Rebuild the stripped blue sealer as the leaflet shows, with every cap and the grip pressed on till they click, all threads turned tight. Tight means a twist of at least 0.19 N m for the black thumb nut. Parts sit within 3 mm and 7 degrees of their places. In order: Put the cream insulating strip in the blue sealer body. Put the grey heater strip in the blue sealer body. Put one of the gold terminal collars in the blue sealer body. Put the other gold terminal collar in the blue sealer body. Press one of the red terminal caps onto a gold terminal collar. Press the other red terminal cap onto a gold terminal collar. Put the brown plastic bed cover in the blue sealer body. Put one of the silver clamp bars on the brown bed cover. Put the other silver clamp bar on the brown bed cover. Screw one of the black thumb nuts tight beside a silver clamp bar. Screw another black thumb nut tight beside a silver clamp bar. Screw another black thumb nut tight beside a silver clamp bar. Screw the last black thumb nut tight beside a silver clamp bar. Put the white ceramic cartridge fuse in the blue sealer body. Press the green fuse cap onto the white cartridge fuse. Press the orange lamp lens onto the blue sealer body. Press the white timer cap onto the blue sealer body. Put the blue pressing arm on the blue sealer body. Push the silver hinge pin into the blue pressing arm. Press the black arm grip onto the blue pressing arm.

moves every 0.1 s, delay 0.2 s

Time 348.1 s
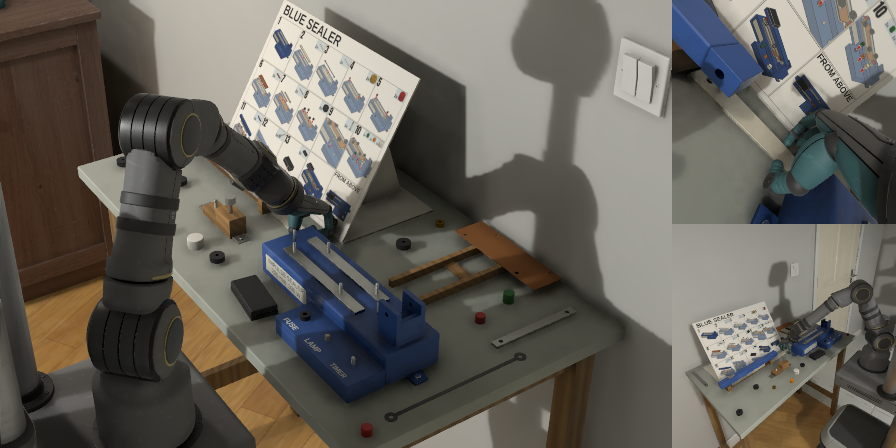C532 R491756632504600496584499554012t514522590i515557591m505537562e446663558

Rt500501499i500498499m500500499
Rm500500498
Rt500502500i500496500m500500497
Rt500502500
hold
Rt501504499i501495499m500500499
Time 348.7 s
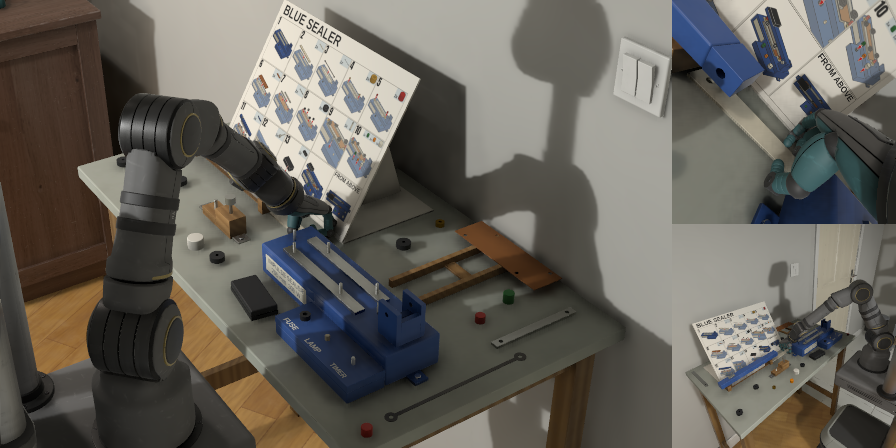C532 R491756632504600496584499554011t514523590i515555591m505537560e446663558

hold
Rt501505498i501494498m500500498
R500501499
R500498500499500500500t500507498i501493498m500500498
R501494500497500499500
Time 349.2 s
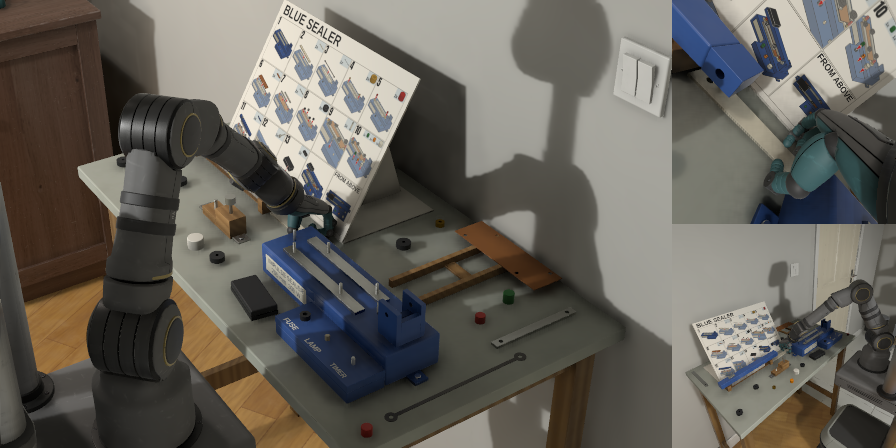C532 R491756632504600496584499554010t515523590i515555591m505537558e446663558

R501490501495500498500t500508497i501491497m500500498
R501488501494500496500t501509496i502490496
R501486502492500495500t501510496m500501498
R500486502490500494500t501511496i502489495
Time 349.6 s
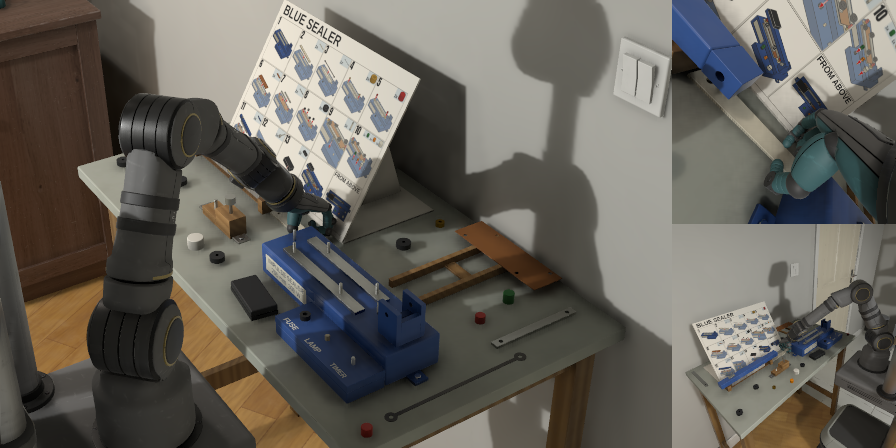C532 R491754632505600493584500554010t514523591i514555592m505537556e446663557

R500485503489500493500
R500485503489500492500t501512495i502488494m500500499
R500486504489500492500
R501487503490500493500
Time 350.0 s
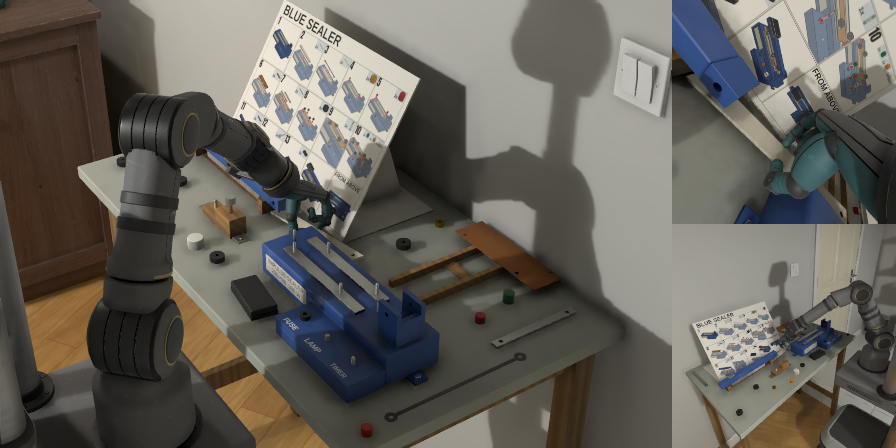C532 R491750632511598483584500554011t515523591i515554592m505538555e446663559

R502489502491500494500
R504490500493500495500
R506491497494500496500
R508492494495500497500
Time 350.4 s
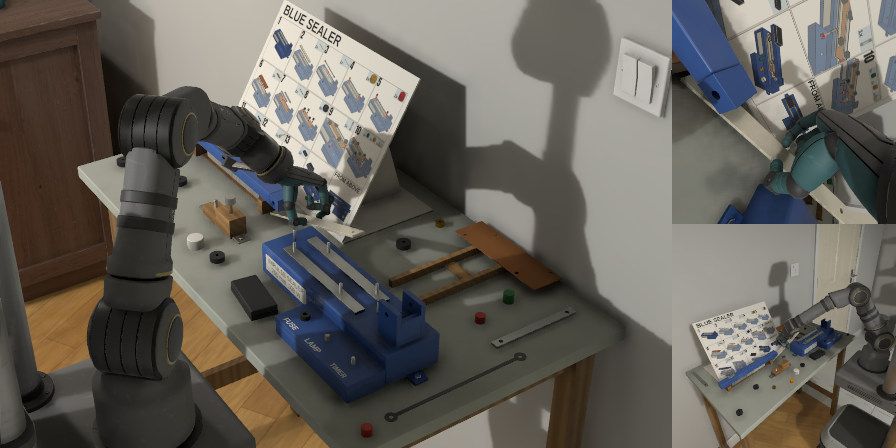C532 R492745633520594471584499554011t515523591i516554592m505537554e445665562

R511491490
R512490487498500498500
R513490485498500499500
R512490485
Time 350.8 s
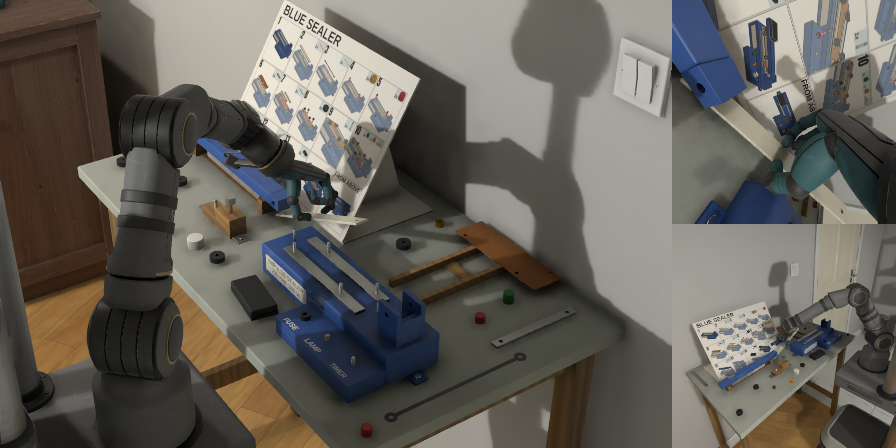C532 R494742631523591466584499554011t515523591i516554592m505537554e445665562

R510492487
R507494490
hold
hold
